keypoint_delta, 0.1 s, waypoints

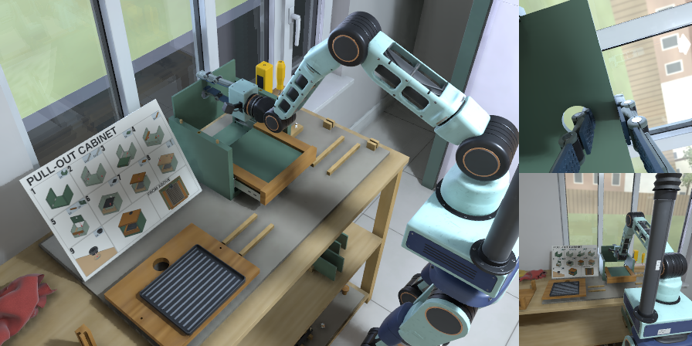R -164 860 1317, -77 2 64, -1 -100 2, 29. Base. Camera 1119, 0 68 73, 100 0 0

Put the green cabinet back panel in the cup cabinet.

R500560500500471501500529499 B501500500
